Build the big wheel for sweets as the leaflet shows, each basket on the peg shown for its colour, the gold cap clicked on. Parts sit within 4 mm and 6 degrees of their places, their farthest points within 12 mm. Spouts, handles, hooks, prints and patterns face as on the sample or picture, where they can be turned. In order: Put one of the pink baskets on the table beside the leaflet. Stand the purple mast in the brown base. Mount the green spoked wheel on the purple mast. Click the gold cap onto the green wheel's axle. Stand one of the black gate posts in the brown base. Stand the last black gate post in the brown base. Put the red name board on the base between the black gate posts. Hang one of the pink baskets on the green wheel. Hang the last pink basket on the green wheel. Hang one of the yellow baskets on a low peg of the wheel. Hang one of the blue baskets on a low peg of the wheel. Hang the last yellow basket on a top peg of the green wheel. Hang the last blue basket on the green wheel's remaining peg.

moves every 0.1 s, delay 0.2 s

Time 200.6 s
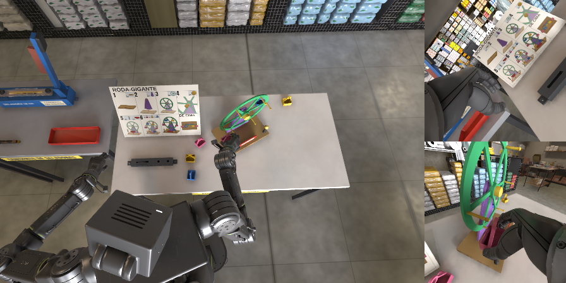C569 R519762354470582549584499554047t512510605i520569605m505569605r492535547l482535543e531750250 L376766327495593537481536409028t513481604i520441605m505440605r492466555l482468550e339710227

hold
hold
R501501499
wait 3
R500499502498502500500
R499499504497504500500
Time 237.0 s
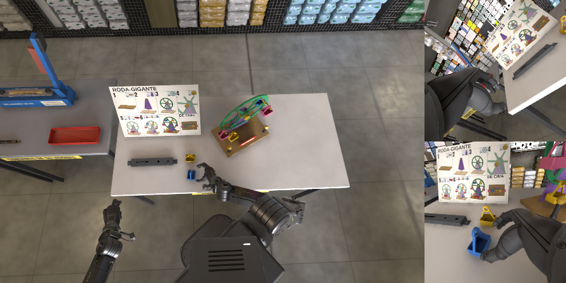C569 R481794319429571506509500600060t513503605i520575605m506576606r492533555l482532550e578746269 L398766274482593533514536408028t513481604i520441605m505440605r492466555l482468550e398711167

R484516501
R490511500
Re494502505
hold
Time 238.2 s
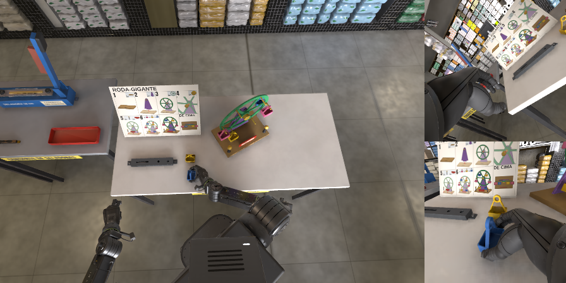C569 R474802319429571506509500600049t513506605i520567606m506567606r492533555l482532550e571749269 L398766274482593533514536408028t513481604i520441605m505440605r492466555l482468550e398711167

Rt501512499l501501498
Rt501512499i500492500m500492499r500500498l501500498
Rt500511499r500500498
Rr500500498l500500498
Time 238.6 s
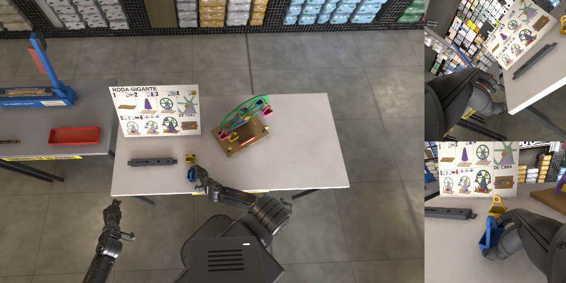C569 R474802319429571506509500600047t513509604i520569605m506568605r492534552l483533547e571749269 L398766274482593533514536408028t513481604i520441605m505440605r492466555l482468550e398711167

hold
Rt501513499i499494499m500494499r500500498l500500498
hold
R500494500
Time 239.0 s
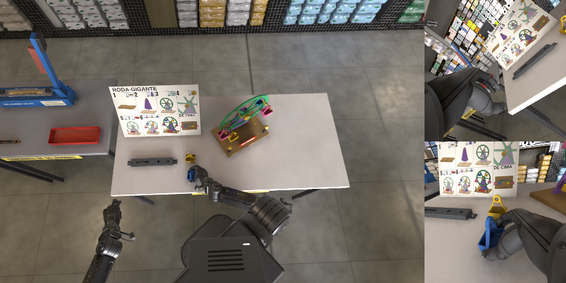C569 R474802319429571506509500600047t513508604i520567606m505567605r492533550l482533545e571749269 L398766274483593533514536408028t513481604i520441605m505440605r492466555l482468550e398711167

R500485500r500501499l500501499
R504476501499501501500
R511470504499503501500
R523468509498506503500r499501499l500501499
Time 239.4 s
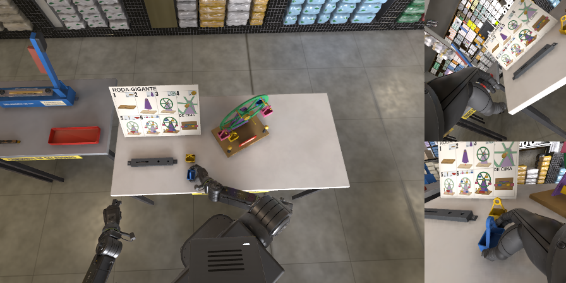C569 R474798320429570506509500600047t513508604i520567605m505567605r492534549l482534544e572749270 L398766274483593533514536408028t513481604i520441605m505440605r492466555l482468550e398711167

R537470515496511504500
R549473519495515506500e534481497
R555475522495517506500
R557476521495518506500r500501499
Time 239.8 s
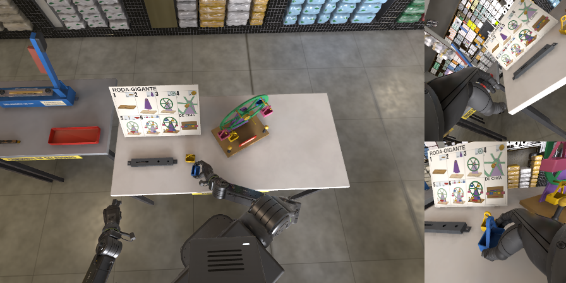C569 R484787324428568511520505598047t513508604i520567605m505567605r491535548l482535543e581744270 L398766274483593534514536408028t513481604i520441605m505440605r492466555l482468550e398711167

R557475520496519505500
R557475518496519505500e529477487
R558475518496520505500e528476487
R559479519496520504500e525476487
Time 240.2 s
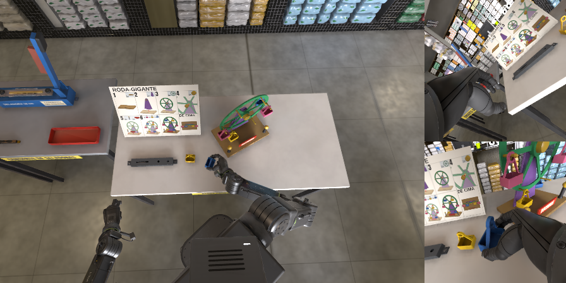C569 R504779332427564523539513591047t513508604i520567605m505567605r491536547l482535543e593736267 L398766274483593534514536408028t513481604i520441605m505440605r492466555l482468550e398711167

R560485520495521504500e521479486
R559493524494521504500e516483489
R558501528494522504500e510488494
R554507534494522503500e504495502
